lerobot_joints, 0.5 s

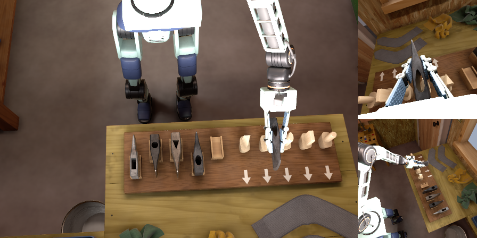R joints -48 43 4 107 -103 42 -38, 555 360 189, 79 -2 -61, -2 -100 1, 24. Torso joints 435. Base. Camera 844 41 1262, -35 2 -94, 6 100 0
{"j1.pos": -47.6, "j2.pos": 43.4, "j3.pos": 3.6, "j4.pos": 107.2, "j5.pos": -102.7, "j6.pos": 41.6, "j7.pos": -38.2, "grip.pos": 18, "t1.pos": 435.2, "forward.pos": 0.0, "left.pos": 0.0, "turn_left.pos": 0.0}

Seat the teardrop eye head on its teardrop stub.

{"j1.pos": -47.7, "j2.pos": 44.4, "j3.pos": 3.5, "j4.pos": 107.7, "j5.pos": -104.7, "j6.pos": 41.7, "j7.pos": -36.0, "grip.pos": 0, "t1.pos": 435.5, "forward.pos": 0.0, "left.pos": 0.0, "turn_left.pos": 0.0}
